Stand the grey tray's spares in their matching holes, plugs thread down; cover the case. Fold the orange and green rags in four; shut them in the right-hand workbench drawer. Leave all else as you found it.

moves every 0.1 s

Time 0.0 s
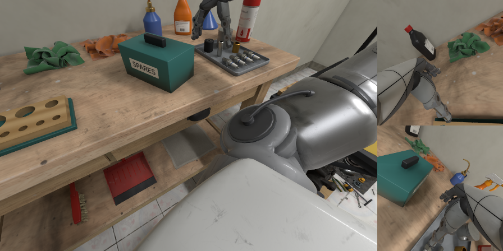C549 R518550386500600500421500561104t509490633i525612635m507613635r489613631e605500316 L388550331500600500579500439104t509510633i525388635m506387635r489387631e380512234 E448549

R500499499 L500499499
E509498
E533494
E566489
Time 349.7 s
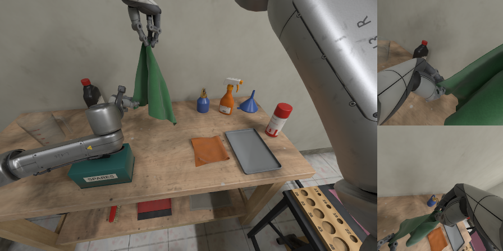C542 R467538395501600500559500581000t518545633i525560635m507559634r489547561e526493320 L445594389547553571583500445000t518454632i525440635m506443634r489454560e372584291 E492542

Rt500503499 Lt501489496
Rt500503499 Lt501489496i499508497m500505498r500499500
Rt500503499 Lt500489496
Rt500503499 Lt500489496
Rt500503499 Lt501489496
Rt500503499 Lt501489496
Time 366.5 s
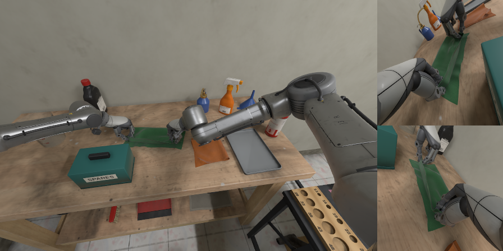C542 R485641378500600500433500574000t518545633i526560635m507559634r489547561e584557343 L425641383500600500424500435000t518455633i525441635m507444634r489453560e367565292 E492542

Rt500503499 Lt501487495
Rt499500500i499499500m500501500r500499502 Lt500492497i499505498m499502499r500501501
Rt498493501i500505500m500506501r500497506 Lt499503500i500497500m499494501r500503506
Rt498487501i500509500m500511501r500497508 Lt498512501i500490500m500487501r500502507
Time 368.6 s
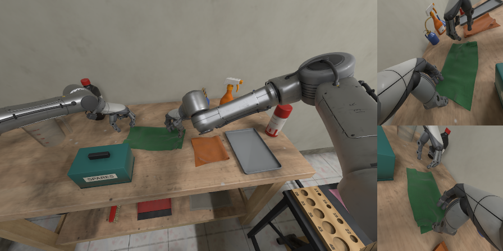C542 R486626378500600500433500574048t513519634i526583635m507583635r489543571e586545342 L425626387500600500424500435048t513481634i526417635m507417635r489457571e368558294 E492542

hold
hold
hold
hold
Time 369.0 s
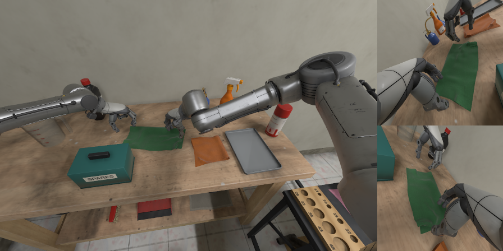C542 R485626378500600500433500574059t512513634i526588635m507588635r489543571e586545342 L426626387500600500424500435059t512487634i526412635m507411635r489457571e368558294 E492542

Re501506500
R500499499e505520500
Re506529500
R501499499e508534497
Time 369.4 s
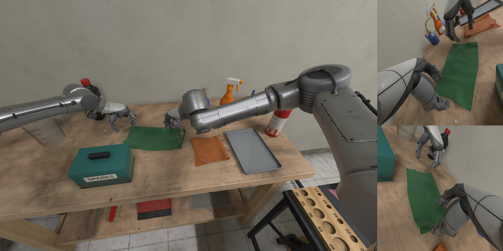C542 R485626378500600500433500574059t512513634i526588635m507588635r489543571e588552342 L426626387500600500424500435059t512487634i526412635m507411635r489457571e368558294 E492542

Re505538497
Re504536496 L501498499
hold
Re500509499
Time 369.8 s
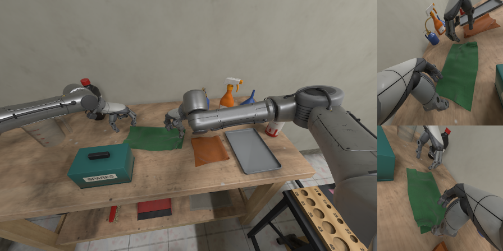C542 R485626378500600500433500574059t512513634i526588635m507588635r489543571e590564341 L426626387500600500424500435059t512487634i526412635m507411635r489457571e368558294 E492542

hold
hold
R501499499
Rt500499500i500501500m500501500 Lt500501500i500499500
R498500499500498500500t499496500i500504500m500504500 L503499501500502500500t499504500i500496500m500496500
